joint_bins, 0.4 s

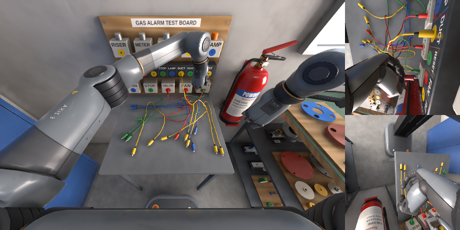R joints 80 121 -75 130 -68 68 69, 406 -308 955, 63 -29 -72, -44 63 -64, 7, tips 17 30 107, 25 63 109, 6 44 75, -13 40 67. L joints 91 15 -66 44 -87 78 -1, 648 -170 933, 49 -65 -58, 47 -36 80, 0, tips 17 -41 107, 25 -56 109, 6 -44 70, -13 -41 63. Torso joints 530. Base. Head 0 50. Camera 128 -1 1281, 65 0 -76, 0 -100 0

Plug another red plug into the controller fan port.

128 128 128 128 128 128 128 19 128 128 128 128 128 128 128 128 128 128 128 128 129 126 128 124 128 128 126 0 128 128 128 128 128 128 128 128 128 128 128 128 128 128 128 128 128 128
